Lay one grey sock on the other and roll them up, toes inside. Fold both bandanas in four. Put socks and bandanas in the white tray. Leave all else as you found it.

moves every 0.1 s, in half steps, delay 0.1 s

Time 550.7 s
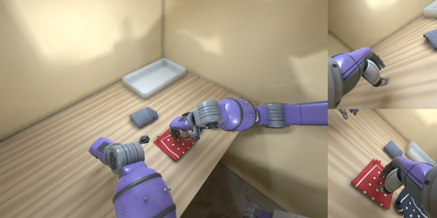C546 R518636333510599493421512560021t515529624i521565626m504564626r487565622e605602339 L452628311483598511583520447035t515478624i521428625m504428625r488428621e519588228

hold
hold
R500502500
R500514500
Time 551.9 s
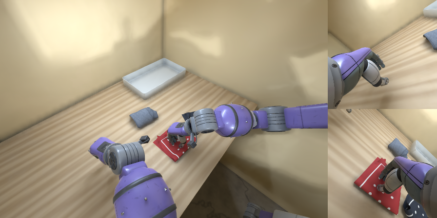C546 R517643333509599493420511559020t515529624i521564625m504564625r487565622e606604337 L452628311483598511583520447035t515478624i521428625m504428625r488428621e519588228

R535506469i499501500
R542504462m500501500
R544502460
R544502458
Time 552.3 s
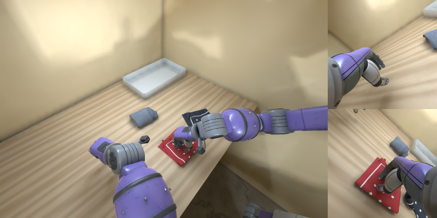C546 R525643325509599493420512559021t515529624i520565625m504565625r487565622e612607336 L452628311483598511583520447035t515478624i521428625m504428625r488428621e519588228

R544500460
R544500460t500503500i501499500r500495500
R542500460500498498500t501507498i500496499m500498499
R542500460t501508498i500495499m500497499
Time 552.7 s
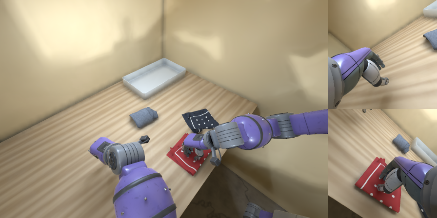C546 R535643316510599493420512559017t515532624i521563625m504565625r487561622e618611334 L452628311483598511583520447035t515478624i521428625m504428625r488428621e519588228

R542500460t500505499r500498500
R540502461t500501500i500499500m500499500
R537504465500498500500t499498501i500501501r500499500
R522502480r500498500
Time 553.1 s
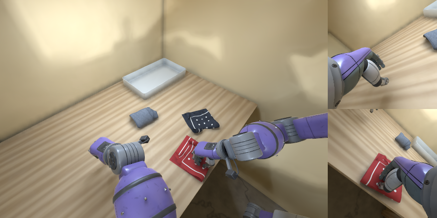C546 R544643308510599493419512558010t516536623i521560625m504562624r487559622e623614331 L452627311483598511583520447035t515478624i521428625m504428625r488428621e519588228

Rt500498501m500500501
R500502498
Rt500499500m500499500r500499500
Rt500499500m500499500r500499500
L500496500
L495472506502500502500
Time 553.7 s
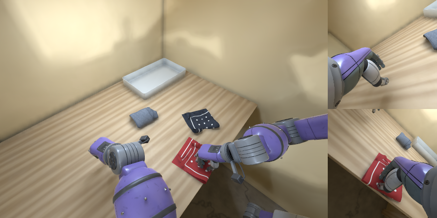C546 R545643307510599493419512558013t515534624i520561625m504562625r487557622e623614331 L452627311483598511583520447035t515478624i521428625m504428625r488428621e519588228

L493446509502500504500
L491424513501500506500
L491410515503500506500
L491418515504500504500
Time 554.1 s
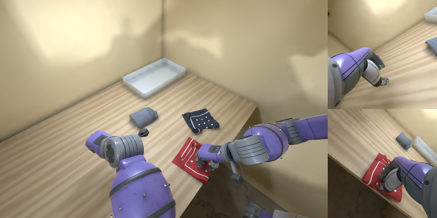C546 R545643307510599493419512558013t515534624i520561625m504561625r487557622e623614331 L450614313480597512582524448035t515478624i521428625m504428625r488428621e516583230

L493438511502500502500
L495468506
L498490502
Rt500499500
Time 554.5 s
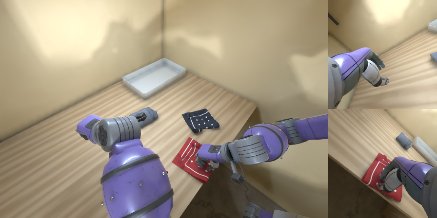C546 R545643307510599493419512558013t515533624i520561625m504561625r487557622e623614331 L449603315478597514581525448035t515478624i521428625m504428625r488428621e515580232

hold
L500500500
R496500504
R491496507
R487496509
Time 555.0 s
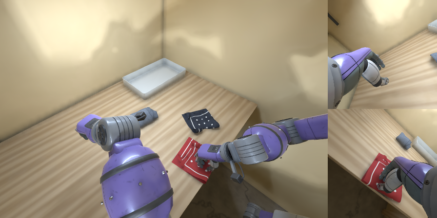C546 R544642308510599493419512558013t515533624i520561625m504561625r487557622e623614331 L449603315478597514581526448035t515478624i521428625m504428625r488428621e515580232

R485498511
R485500513t500497501i501503500m500503500r500508500
R485500513
R485500511
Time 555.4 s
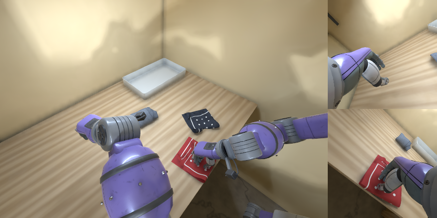C546 R540642310510599493419512558018t515531624i521563625m504563625r487563622e621613331 L449603315478597514581526448035t515478624i521428625m504428625r488428621e515580232

R485500511i500501500
hold
hold
hold
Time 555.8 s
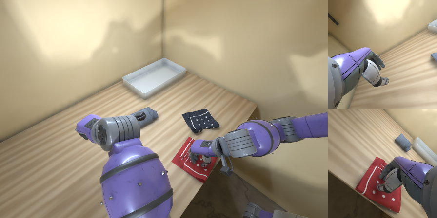C546 R538642312510599493419512558020t515530625i521564625m504564625r487565622e619613332 L449603315478597514581526448035t515478624i521428625m504428625r488428621e515580232

R500500500
R500492500t500495500i500505500m500505500r500505500
R500476502t500489500i500511500m500511500r500511500
R495470508500500502500t500484500i500515500m500515500r500512500
R490478517502500504500t500485500i500515500m500515500r500513500
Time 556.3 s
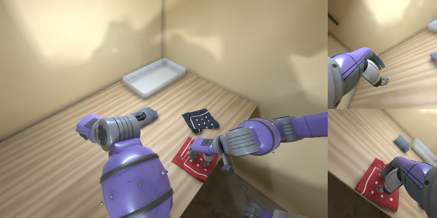C546 R538638312509599493419512558040t515519625i521575625m504575625r487575622e618612332 L449603315478597514581526448035t515478624i521428625m504428625r488428621e515580232

R488488523503500506500r500510500e498490518
R486496525505500507500
R485498529505500507500
R485498529503500506500
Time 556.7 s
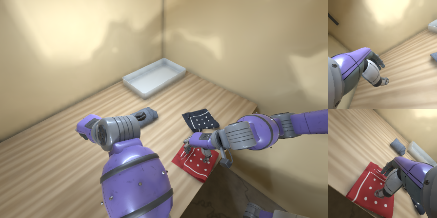C546 R535637318505600497419506558059t515510625i521584625m504584625r487584622e618610336 L449603315478597514581526448035t515478624i521428625m504428625r488428621e515580232

R486500527503500506500t500499500
R486500527505500507500
R490500521503500506500
R495500510
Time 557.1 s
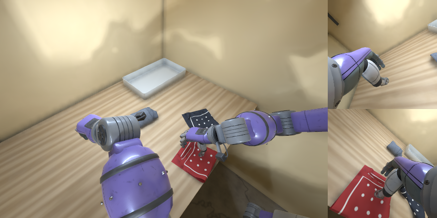C546 R532636324500600499419501558060t515509625i521584625m504584625r487584622e619609338 L449603315478597514581526448035t515478624i521428625m504428625r488428621e515580232

hold
hold
R500502500
R500514500502500500500
R500526500
